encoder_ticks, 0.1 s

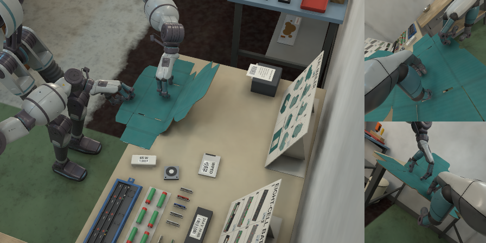R joints 33 48 -70 131 -40 -66 81, 481 -65 807, 52 8 -85, 83 15 53, 29, tips 24 24 133, 24 92 135, 9 54 93. L joints 64 39 -58 102 75 -62 -41, 641 42 843, 11 -1 -99, -6 100 -1, 57, tips 21 -19 153, 30 -96 154, 6 -97 155. Torso joints 502. Base. Camera 1212 -1196 2352, -23 57 -79, 94 34 -3
2421,2589,1252,3540,1592,1296,2964,29,24,24,133,24,92,135,9,54,93,2772,2489,1386,3209,2898,1344,1579,57,21,-19,153,30,-96,154,6,-97,155,502,0,0,2048

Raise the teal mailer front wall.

2441,2572,1261,3506,1579,1302,2985,29,24,24,134,24,91,135,9,54,93,2765,2489,1385,3200,2897,1353,1566,57,21,-19,153,30,-97,154,6,-96,155,501,0,0,2048
